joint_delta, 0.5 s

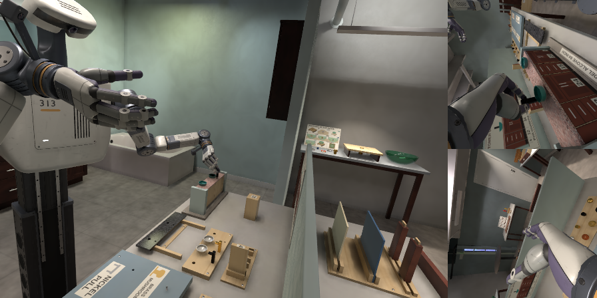R joints 53 18 -27 137 27 -89 146, 499 -17 566, 44 89 12, 83 -35 -43, 96, tips 15 -12 123, 21 106 124, 4 106 125, -13 107 122, -28 104 102. L joints -40 34 76 80 108 -96 -145, 192 662 174, 73 21 -65, -29 96 -3, 1, tips 15 -35 124, 16 -57 126, 7 -45 63, -10 -43 56, -22 -42 51. Torso joints 803. Base. Camera 878 -285 579, -55 80 -24, 80 59 11

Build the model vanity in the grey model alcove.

L504498495494496502492499t501492498i501508498m500500500r500500500l501500500 B500500500
